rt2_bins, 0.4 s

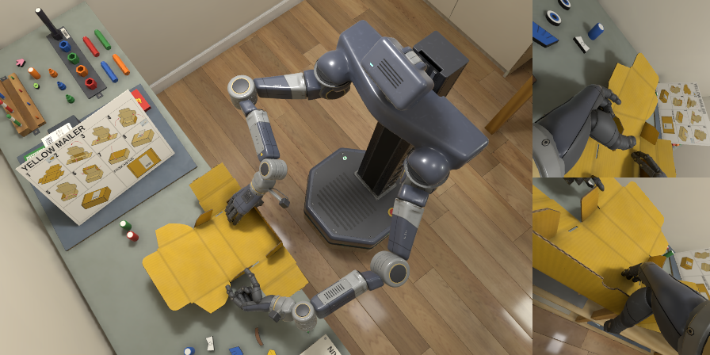R 550 -72 893, 6 -4 -100, 100 -1 6, 96, tips 16 -8 123, 21 105 124, 4 106 125, -13 107 122, -28 104 102. L 709 113 975, -5 -100 -8, -88 1 47, 48, tips 15 -4 124, 15 -91 125, 6 -43 74, -9 -40 66, -21 -39 60. Base. Camera 680 344 2372, -16 -30 -94, -80 59 -5

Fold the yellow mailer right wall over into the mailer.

0 128 128 128 128 128 128 0 128 128 128 128 128 128 128 128 128 128 128 128 128 128 128 129 118 122 128 140 128 147 128 124 128 128 135 128 128 128 128 127 128 128 127 128 128 128 128 128
